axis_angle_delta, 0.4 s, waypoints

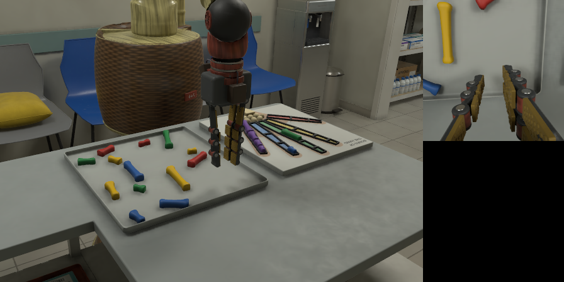R 651 -405 897, 1 0 -100, 32 95 0, 27. Base. Camera 1137 -1062 1289, -57 72 -40, 78 63 2

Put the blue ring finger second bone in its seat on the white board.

position: -3.3 -16.0 -1.3; rotation: -0.06 0.00 1.00 6.7
base: 0.0 0.0 0.0
